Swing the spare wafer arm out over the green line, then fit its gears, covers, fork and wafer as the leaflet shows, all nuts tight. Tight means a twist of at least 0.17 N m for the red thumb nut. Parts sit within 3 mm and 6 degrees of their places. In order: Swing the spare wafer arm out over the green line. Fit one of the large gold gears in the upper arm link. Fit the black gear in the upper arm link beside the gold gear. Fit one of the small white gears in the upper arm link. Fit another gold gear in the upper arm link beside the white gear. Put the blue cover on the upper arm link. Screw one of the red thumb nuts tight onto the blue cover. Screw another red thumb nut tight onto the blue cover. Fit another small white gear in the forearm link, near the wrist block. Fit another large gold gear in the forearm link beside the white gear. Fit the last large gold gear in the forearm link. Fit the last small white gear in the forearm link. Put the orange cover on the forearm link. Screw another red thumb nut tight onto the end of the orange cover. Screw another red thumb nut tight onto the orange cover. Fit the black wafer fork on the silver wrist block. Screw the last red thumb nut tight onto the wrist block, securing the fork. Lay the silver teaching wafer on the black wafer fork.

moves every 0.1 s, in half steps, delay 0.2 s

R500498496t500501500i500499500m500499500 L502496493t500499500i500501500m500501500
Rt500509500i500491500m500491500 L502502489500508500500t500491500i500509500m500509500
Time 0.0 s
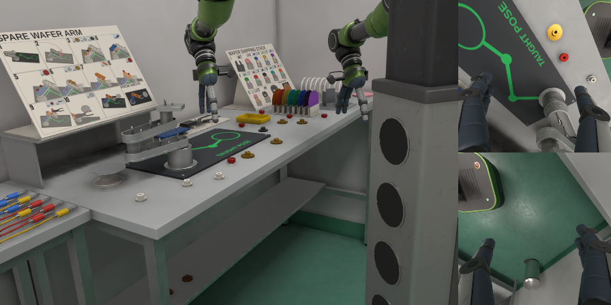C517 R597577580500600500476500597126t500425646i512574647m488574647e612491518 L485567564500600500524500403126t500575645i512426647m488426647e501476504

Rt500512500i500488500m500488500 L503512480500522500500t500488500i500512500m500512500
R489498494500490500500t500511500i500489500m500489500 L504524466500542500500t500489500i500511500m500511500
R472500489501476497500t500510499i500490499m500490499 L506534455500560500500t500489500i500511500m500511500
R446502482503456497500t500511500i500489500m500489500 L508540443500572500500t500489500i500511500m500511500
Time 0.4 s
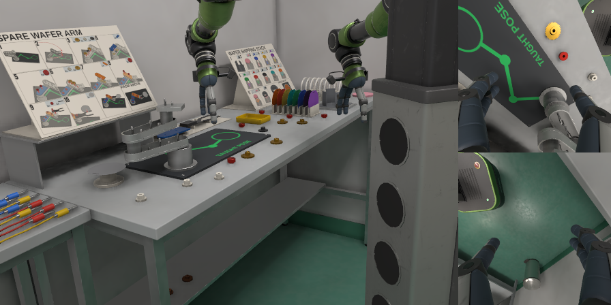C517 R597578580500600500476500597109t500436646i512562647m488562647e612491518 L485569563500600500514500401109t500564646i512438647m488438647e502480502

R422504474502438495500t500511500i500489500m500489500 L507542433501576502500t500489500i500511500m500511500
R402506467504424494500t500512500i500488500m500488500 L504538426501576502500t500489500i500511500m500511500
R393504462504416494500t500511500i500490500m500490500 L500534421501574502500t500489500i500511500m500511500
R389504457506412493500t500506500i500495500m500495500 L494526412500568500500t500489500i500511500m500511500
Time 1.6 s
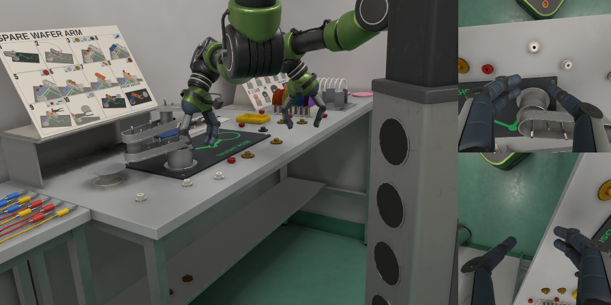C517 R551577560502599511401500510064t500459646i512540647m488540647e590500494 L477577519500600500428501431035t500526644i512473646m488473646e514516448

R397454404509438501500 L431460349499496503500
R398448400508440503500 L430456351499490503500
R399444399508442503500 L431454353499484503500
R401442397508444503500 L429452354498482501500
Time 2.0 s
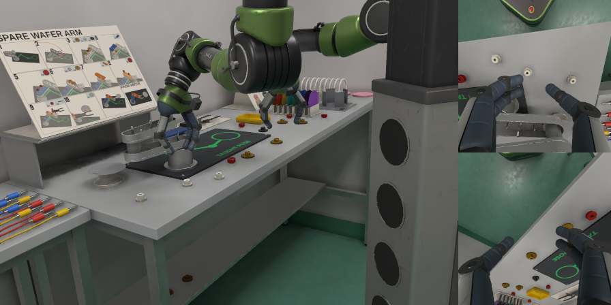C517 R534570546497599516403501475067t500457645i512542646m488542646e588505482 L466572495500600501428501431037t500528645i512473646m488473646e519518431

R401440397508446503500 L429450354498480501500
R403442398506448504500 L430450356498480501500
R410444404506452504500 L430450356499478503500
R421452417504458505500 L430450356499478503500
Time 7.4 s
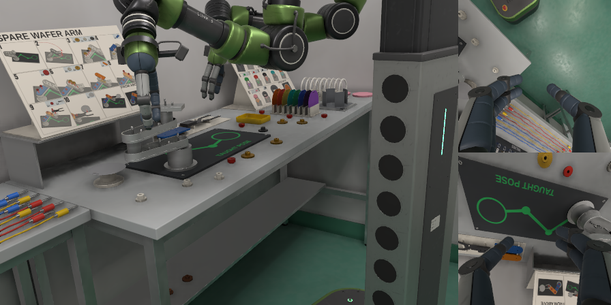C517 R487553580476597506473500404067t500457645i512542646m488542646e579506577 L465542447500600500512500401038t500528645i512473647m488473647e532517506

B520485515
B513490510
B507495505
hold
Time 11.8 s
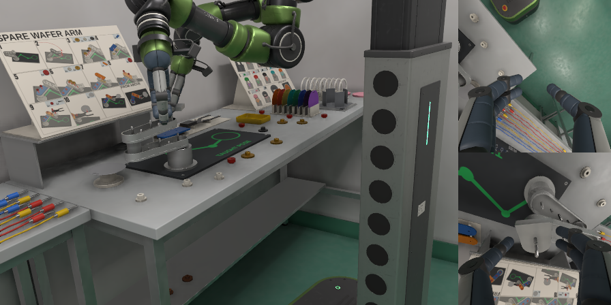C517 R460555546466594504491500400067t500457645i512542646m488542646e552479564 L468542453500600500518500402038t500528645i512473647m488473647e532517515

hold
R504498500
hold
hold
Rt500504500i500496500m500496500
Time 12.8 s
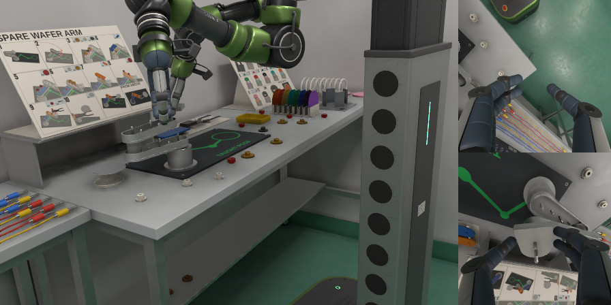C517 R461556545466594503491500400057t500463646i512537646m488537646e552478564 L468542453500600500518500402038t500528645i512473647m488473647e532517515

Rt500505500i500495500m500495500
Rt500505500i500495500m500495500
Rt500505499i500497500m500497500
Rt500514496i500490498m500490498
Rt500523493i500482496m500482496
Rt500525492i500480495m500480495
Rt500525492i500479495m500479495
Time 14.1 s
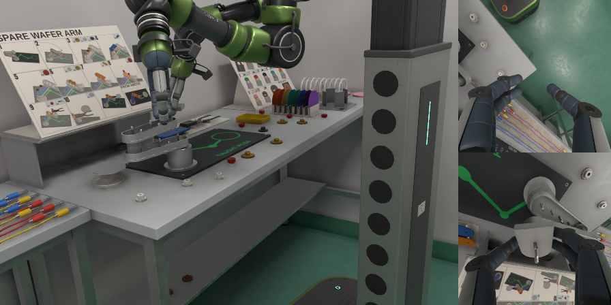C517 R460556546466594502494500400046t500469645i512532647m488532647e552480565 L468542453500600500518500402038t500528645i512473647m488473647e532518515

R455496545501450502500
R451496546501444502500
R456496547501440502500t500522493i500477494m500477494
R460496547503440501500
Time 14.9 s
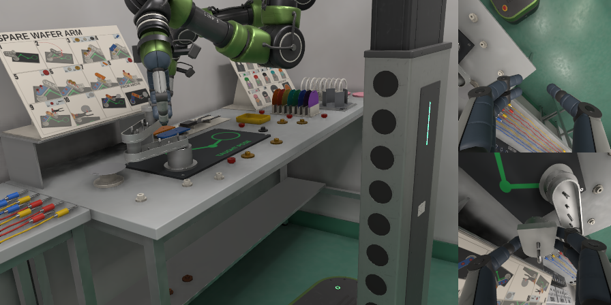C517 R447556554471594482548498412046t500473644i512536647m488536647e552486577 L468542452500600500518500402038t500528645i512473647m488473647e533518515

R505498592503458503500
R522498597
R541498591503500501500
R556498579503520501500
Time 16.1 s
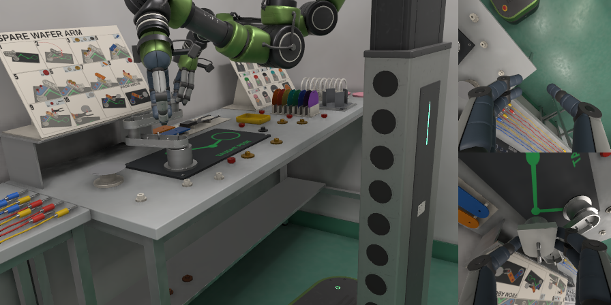C517 R464556581467594488532499405046t500473644i512536647m488536647e573505589 L468542453501600500518500402038t500528645i512473647m488473647e532518515

R594498528502536499500
R599498524501534497500
R601498519501526497500
R598498516
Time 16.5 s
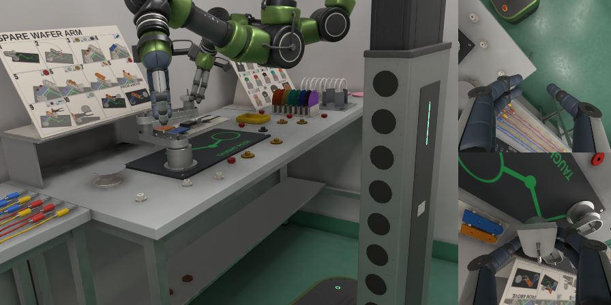C517 R477556585465594495512499401046t500473644i512536647m488536647e583510591 L468542453501600500518500402038t500528645i512473647m488473647e532518515

R578498513504496499500
R552498512504474499500
R530498512504456499500
R515498511502444499500
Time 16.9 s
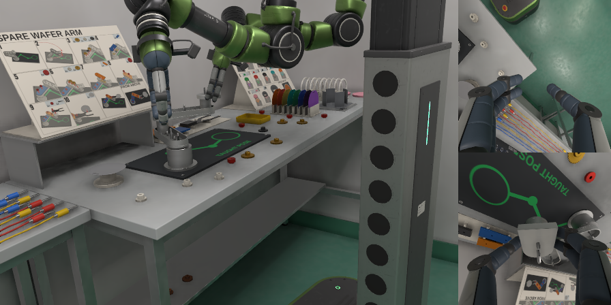C517 R488556587465594496510499400046t500473644i512536647m488535647e593514593 L468542453501600500518500402038t500528645i512473647m488473647e532518515

R507498512502440499500
R504498511502438499500
R502498512502436499500
R502498512502436499500
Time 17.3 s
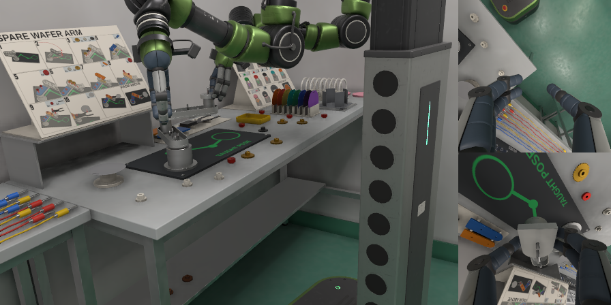C517 R489556588468594486538499407046t500472644i512536647m488534647e598515595 L468542453500600500518500402038t500528645i512473647m488473647e532517515

R501498513501436502500t500522492m500479495
R501498513501436502500
R499498513501434502500
R498498511501434502500
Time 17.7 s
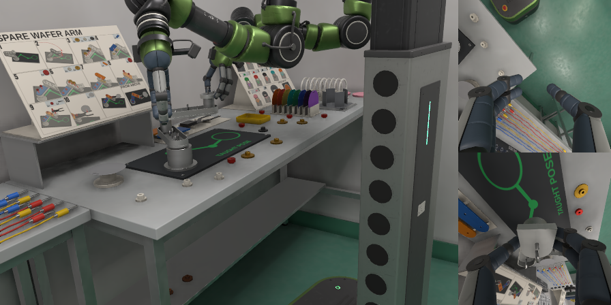C517 R488556589474594477566499424046t500471644i512535647m488533647e599516597 L468542453500600500518500402038t500528645i512473647m488473647e532517515

R498498511501436502500
R497498510501440502500
R497496508500446500500i500479495m500482496
R498496507500456500500
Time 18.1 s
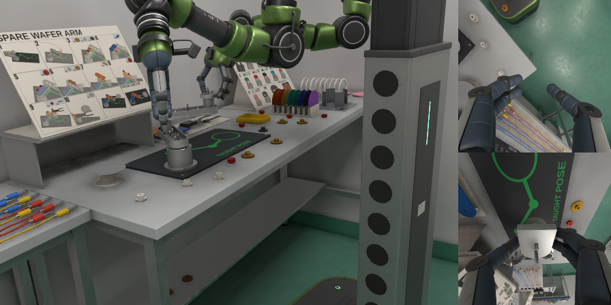C517 R487556590482594470586500450046t500470644i512534647m488532647e598515599 L468542453500600500518500402038t500528645i512473647m488473647e532517515

R501496504500466500500
R503498503501476502500
hold
R505496502502490499500
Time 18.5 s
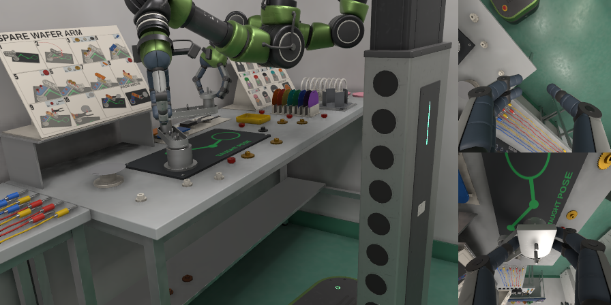C517 R486556591488594467594500467046t500470644i512534647m488532647e595515600 L468542453501600500518500402038t500528645i512473647m488473647e532517515

hold
hold
hold
hold
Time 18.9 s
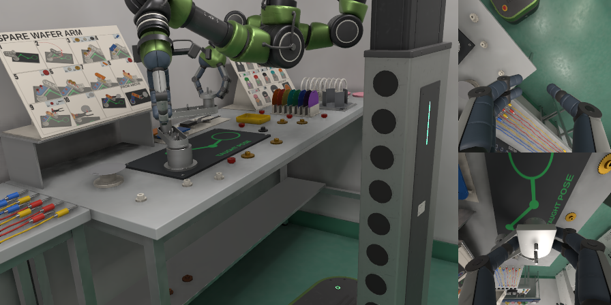C517 R486556591489594467595500469046t500470644i512534647m488532647e594515600 L468542453500600500518500402038t500528645i512473647m488473647e532517515

R507498502
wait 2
R508498505500490500500
R512498508500484500500
R512498508500484500500
R512496508500486500500
hold
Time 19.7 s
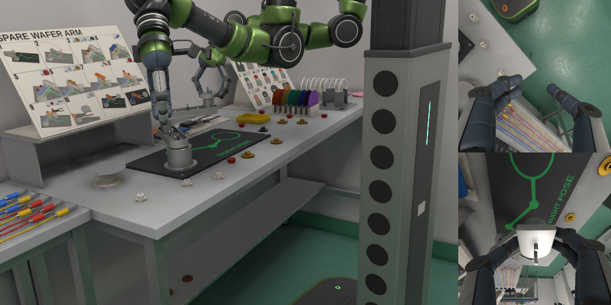C517 R486556591490594466596500473046t500470644i512533647m488532647e594515601 L468542453501600500518500402038t500528645i512473647m488473647e532517515

hold
R510498505502496499500
hold
hold
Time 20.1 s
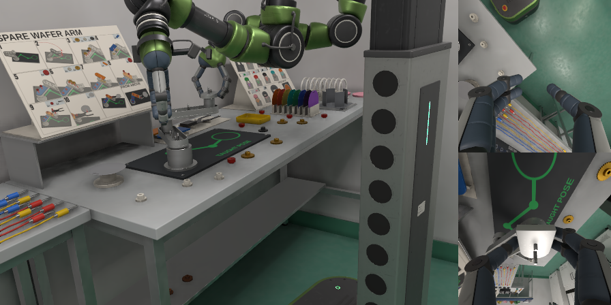C517 R486556592491594466597500476046t500469644i512533647m488531647e594515601 L468542453501600500518500402038t500528645i512473647m488473647e532518515

hold
hold
R504498500500500500500
hold
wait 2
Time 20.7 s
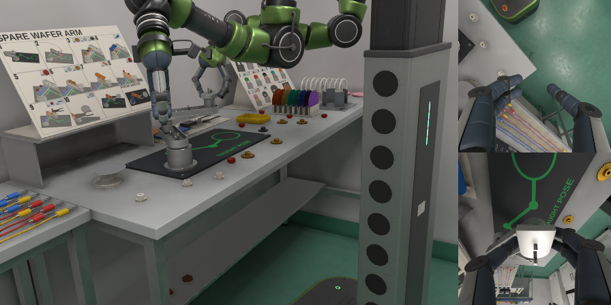C517 R486556591491594466597501475046t500469644i512533647m488532647e594515601 L468542453501600500518500402038t500528645i512473647m488473647e532517515

R504498500500500500500
hold
R504498500
hold
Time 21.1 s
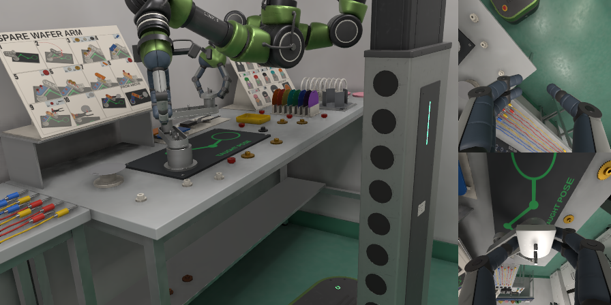C517 R486556591490593466597501475046t500469644i512533647m488532647e594515601 L468542453500600500518500402038t500528645i512473647m488473647e532517515

R504498500500500500500
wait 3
R507498502502496499500t500520494i500484496m500487497 L506498528500506500500
R510496503502492499500t500508498i500494499m500495499 L508500559500512500500i500501500m500501500
Rt500499500i500501500m500501500 L511502601500520500500
Rt500498500i500502500m500502500 L514502632500528500500
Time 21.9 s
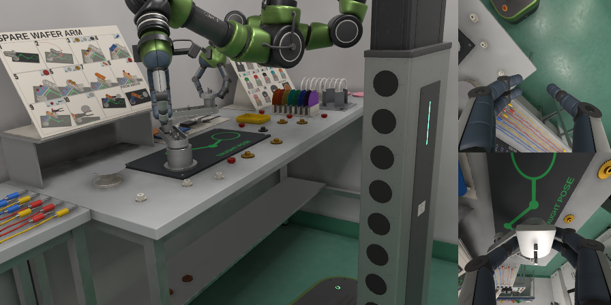C517 R486556591490593466597501475046t500469644i512533647m488532647e594515601 L468542455501600500517500401038t500528645i512473647m488473647e534518516

Rt500498500i500503500m500504500 L518502654501532502500
Rt500498500i500504500m500505500 L519504662501536502500
Rt500490500i500510499m500511500 L518506664503536501500
R502494499t500488500i500508499m500509500 L516506665502538499500
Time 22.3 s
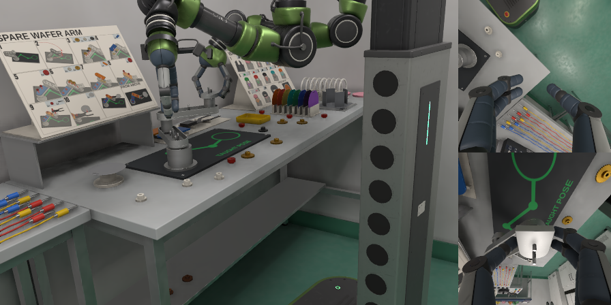C517 R487556592492594466597501477053t500465645i512535647m488534647e594515601 L470542475501600499502499400038t500528645i512473647m488473647e546518523

R502470499t500490501 L515508661502536499500
R503444501502500499500t500497501i500502500 L516508659503538501500
R513428506504506499500 L518508654503538501500
R528428517506514498500 L522510652503540501500
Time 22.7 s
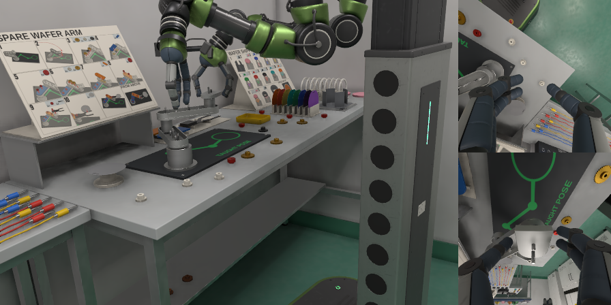C517 R487554592492594466597500478073t500454645i512544647m488543647e594514601 L472544501501600499483499402038t500528645i512473647m488473647e557517521

R556440534507530497500t500501500 L525514649502544499500
R581454555509546496500 L530518647504550499500
R599468569509558495500 L540524643504556499500
R610478576509562495500 L547528639504562499500
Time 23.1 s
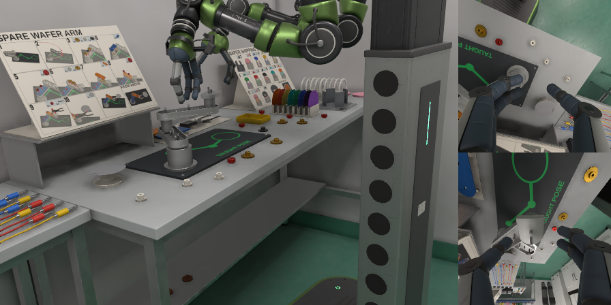C517 R491543595490595470595500468072t500455646i512544647m488544647e598516601 L474546525500600498461498408038t500528645i512473647m488473647e559516515

R614484581509566495500 L556534631503568501500
R617488582509566495500 L563538621502574499500
R617488582506568493500 L572542610502578499500
R617488582506568493500 L576546597504580499500
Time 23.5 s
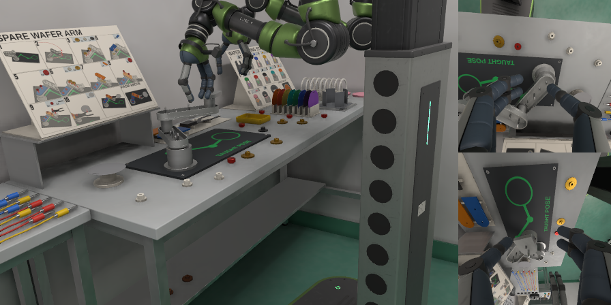C517 R508540608483596479579500439072t500455646i512544647m488544647e613518600 L481550547500600498433499426038t500528645i512473647m488473647e558516507

R615490582505568492500 L584550586504584499500
R616492580505568492500 L588552578504586499500
R616492580505566492500 L591554570502586499500
R616492580505566490500 L591554566502588499500
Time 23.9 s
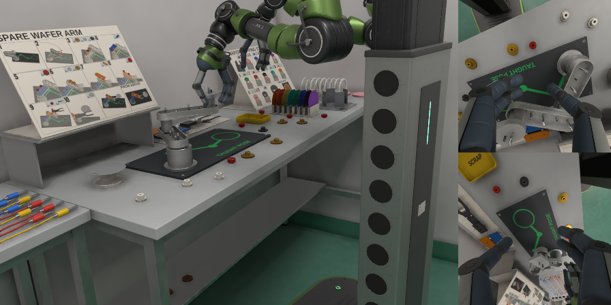C517 R526538621480597488552500414072t500455646i512544647m488544647e625518599 L493557562500600499408499462038t500528645i512473647m488473647e557514498

R617494582505566490500 L592556561502588499500
R617494582503568490500 L593556559501588497500
R617496582503568490500 L591556559503590497500
R616496580501568491500 L591556559503590497500
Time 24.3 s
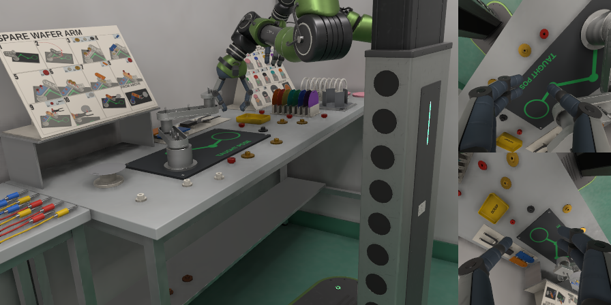C517 R544537634482598497518500402072t500455646i512544647m488544647e633517595 L507566573499600498400499508038t500528645i512473647m488473647e551512490

R616496580500566489500 L590556557502590499500
R618496579498566490500 L590556557502590499500
R622498578498566490500 L585554555501586497500
R623500575498564490500 L579550549501578497500
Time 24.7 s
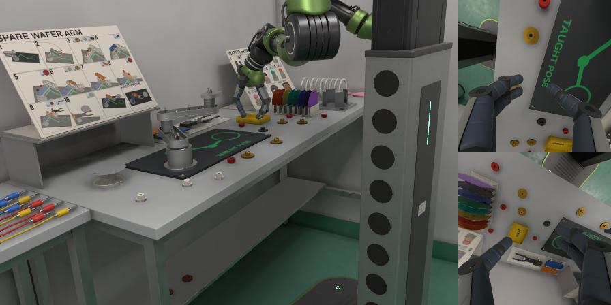C517 R562536647486599503482500402072t500455646i512544647m488544647e635517591 L521575582499600499416500554038t500528645i512473647m488473647e545512488

R626502572498564490500 L567540541501566497500
R631504568496562491500 L554532531502552499500
R636506564496560491500 L540522521502536499500
R639508560495556491500 L528514513502524499500
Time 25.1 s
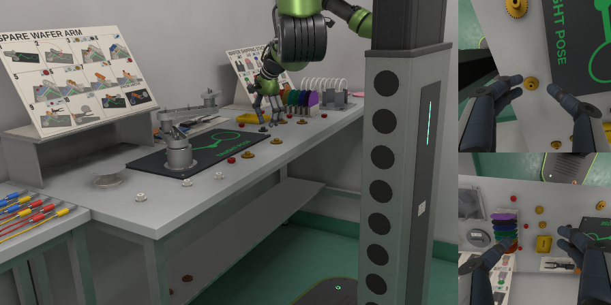C517 R581536659492600505449500414072t500455646i512544647m488544647e633516587 L533582590499600499445501583038t500528645i512473647m488473647e541513491

R643512555495554493500 L516508509501514497500
R643514548495550493500 L510504505501508497500
R638516542495546493500
R628514537495542493500
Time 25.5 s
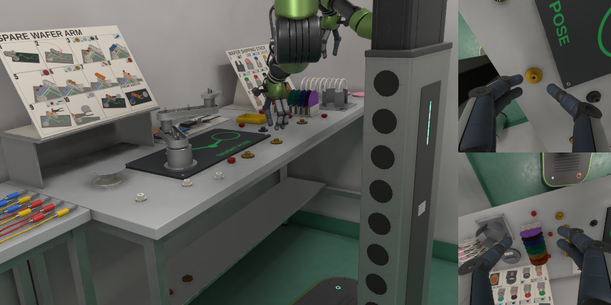C517 R603537669496600504425500434072t500455646i512544647m488544647e627517585 L537585592499600499456500590038t500528645i512473647m488473647e540513492

R608512530496534495500
R586510523496526495500
R564508516499518496500
R545506511499514496500
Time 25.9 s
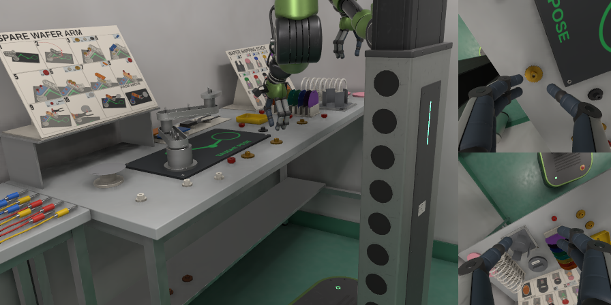C517 R622539674499600501412500452072t500455646i512544647m488544647e622517588 L537585592500600500457500590038t500528645i512473647m488473647e540513492

R527504505
hold
hold
hold
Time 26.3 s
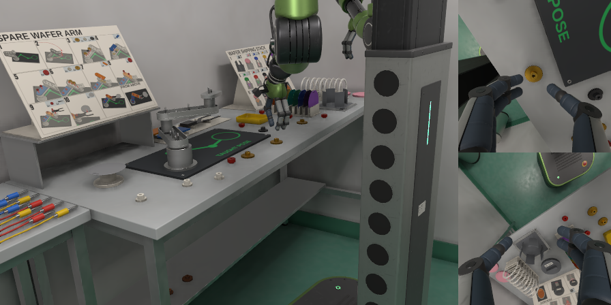C517 R629541676500600501409500458072t500455646i512544647m488544647e621518590 L537585592500600500457500590038t500528645i512473647m488473647e540513492

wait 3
R499500498 L499500498
hold
hold
L499516496
L496530495
L496544495
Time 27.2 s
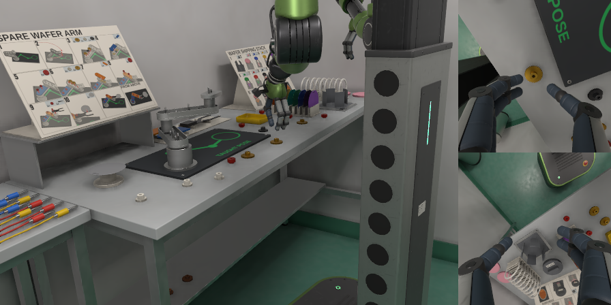C517 R629541676501600501409501459072t500455646i512544647m488544647e621518589 L537585592500600500457500590038t500528645i512473647m488473647e540513492

L497550497
L499548498
L499542498
L499532498
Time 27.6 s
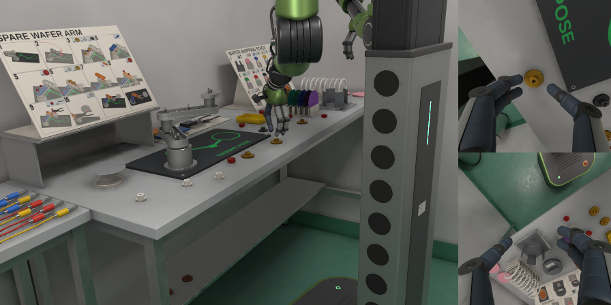C517 R629541676501600501409501459072t500455646i512544647m488544647e621518589 L537592592500600500457500590038t500528645i512473647m488473647e541514493

L501522497
hold
hold
hold
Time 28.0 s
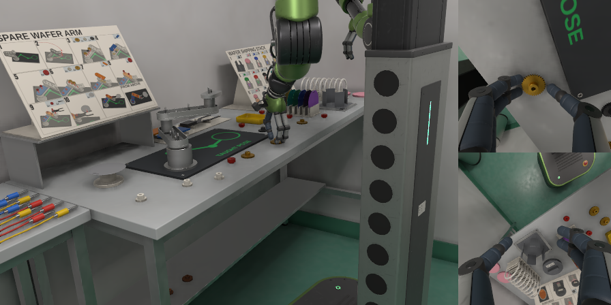C517 R629541676501600501409501459072t500455646i512544647m488544647e621518589 L537597592500600500457500590038t500528645i512473647m488473647e541514494

hold
L500504500i500499500m500499500
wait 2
L499504498501500502500t500500501
hold
Lm500500501
Li500500501
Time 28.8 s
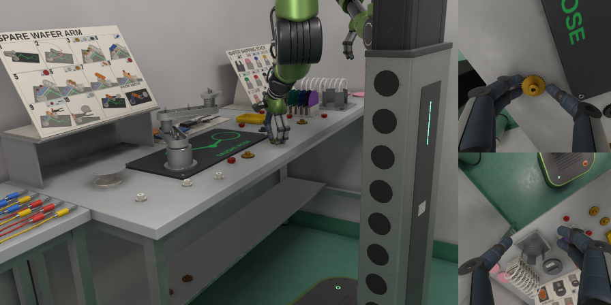C517 R629541676501600501409501459072t500455646i512544647m488544647e621518589 L537597592500600500457500590038t500528645i512473646m488473646e541514494

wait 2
L501500497
L501496497
hold
L499496498
hold
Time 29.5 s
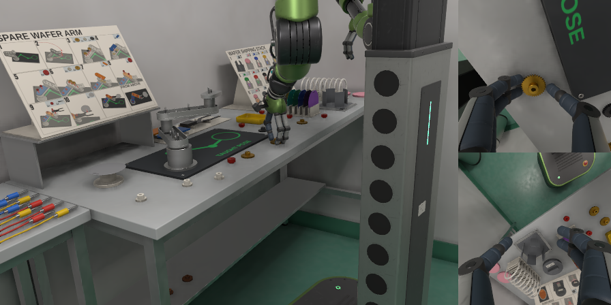C517 R629541676501600501409501459072t500455646i512544647m488544647e621518589 L537597592499600500457500590038t500528646i512473647m488473647e541514494

Li500500499
hold
hold
Lt500494499i500505500m500506499
Li500504500
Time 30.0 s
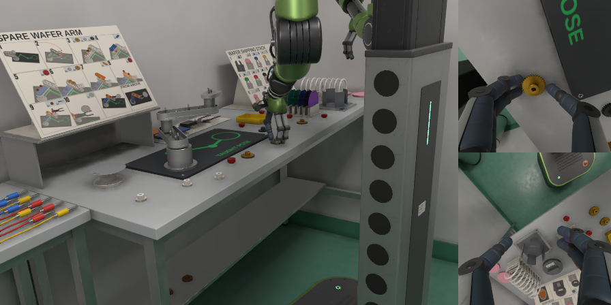C517 R629541676501600501409501459072t500455646i512544647m488544647e621518590 L537597592499600500457500590038t500528646i512473646m488473647e541514494

Lt500494499i500504500m500506499
Lt500495500i500505500m500505500
hold
Lt500496500i500504500m500504500
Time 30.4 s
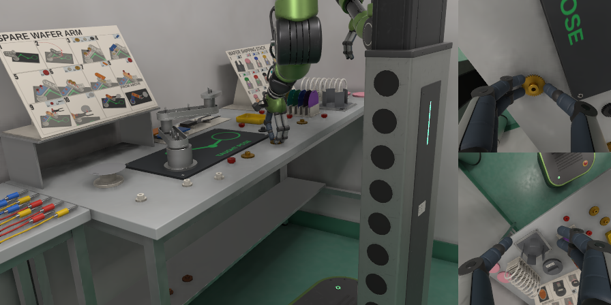C517 R629541676501600501409501459072t500455646i512544647m488544647e621518589 L537596592499600500457500590026t500521645i512478646m488479646e541514494

Lt500496500i500505500m500505500
Lt500495500m500506500
Li500501500m500501499
Lt500497499i500503499m500504498
Lt500491496i500508497m500509497
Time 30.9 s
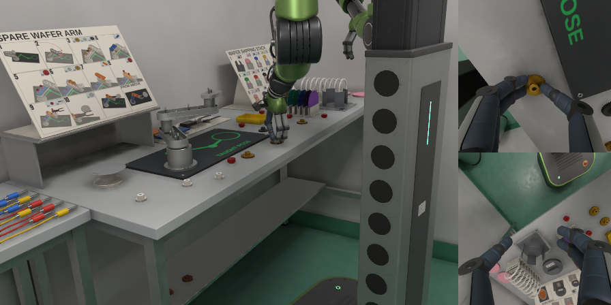C517 R629541676501600501409501459072t500455646i512544647m488544647e621518589 L537596592499600500457500590019t500517646i512482647m488480647e541514494

Lt500485493i500513495m500514495
L499490498t500484493i500514495m500516495
L499470498
L487444494500494500500
L467418487500486500500
L442400477500474500500
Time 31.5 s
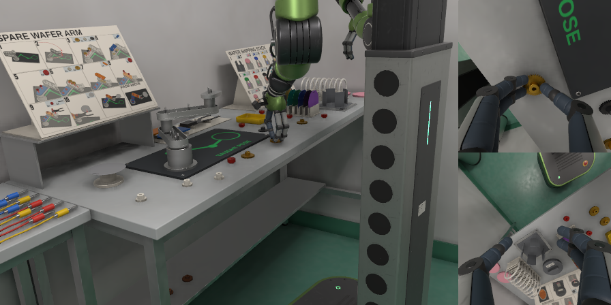C517 R629541676501600500409501459072t500455646i512544647m488544647e621518589 L536593591499600500457500590019t500517645i512482647m488480647e541514492

L423390465500464500500
L413388456500456500500
L408388450500450500500
L408390445500448500500
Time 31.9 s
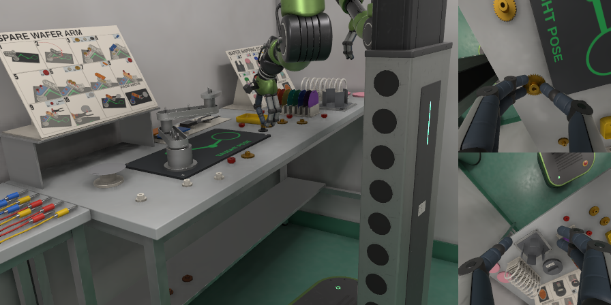C517 R629541676501600501409501459072t500455646i512544647m488544647e621518590 L526577587500600500442500582019t500517645i512482647m488480647e546512487

L408394443500446500500
L404400445498444501500
L395406450498442501500
L387418456498442501500
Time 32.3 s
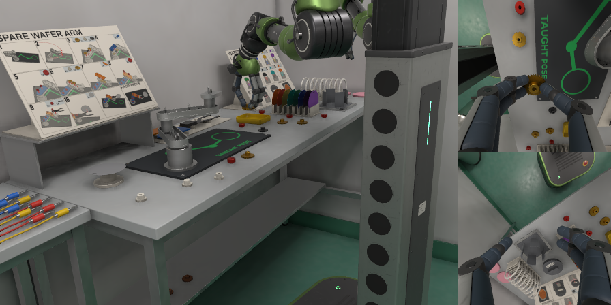C517 R629541676501600501409501459072t500455646i512544647m488544647e621518589 L511560579501600501422500562019t500517645i512482647m488480647e555511487

L375434458498442501500
L367458454498444501500
L362484446498448501500
L362516437498456501500
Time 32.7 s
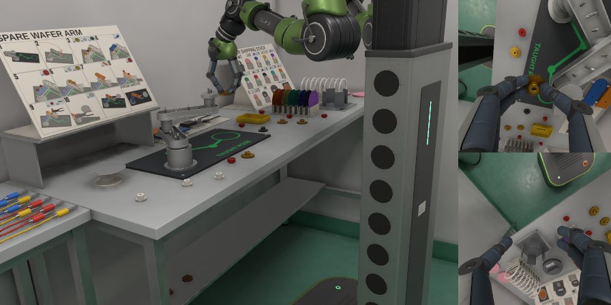C517 R629541676501600501409501459072t500455646i512544647m488544647e621518589 L492549572501600501406501535019t500517645i512483647m488480647e559514499

L363544432499464503500
L368564441499474503500
L377574459499482503500
L396574480499488503500
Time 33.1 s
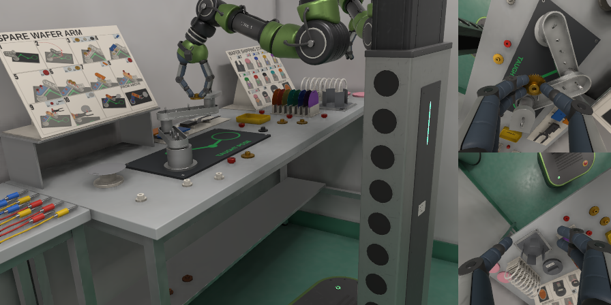C517 R629541676501600501409501459072t500455646i512544647m488544647e621518589 L471553563501600501401501514019t500517645i512483647m488480647e556516511

L419568497
L446558504
L470546505
L486530503
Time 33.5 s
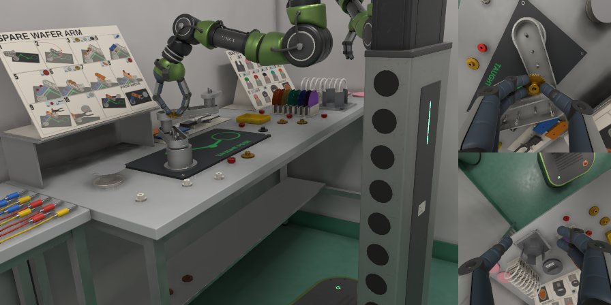C517 R629541676501600501409501459072t500455646i512544647m488544647e621518589 L457564560501600500400501509019t500517645i512483647m488480647e549518518

L494518502
L498510501
hold
hold
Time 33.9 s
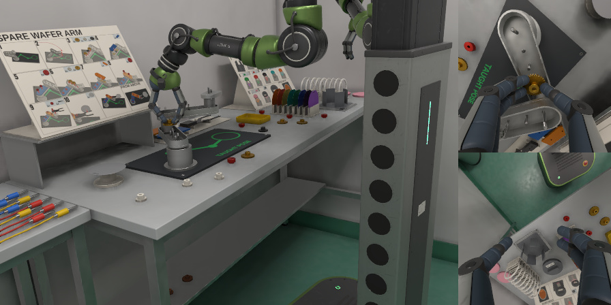C517 R629541676501600501409501459072t500455646i512544647m488544647e621518589 L455568561500600500400500509018t500517645i512483647m488480647e548518518

hold
hold
hold
hold
hold
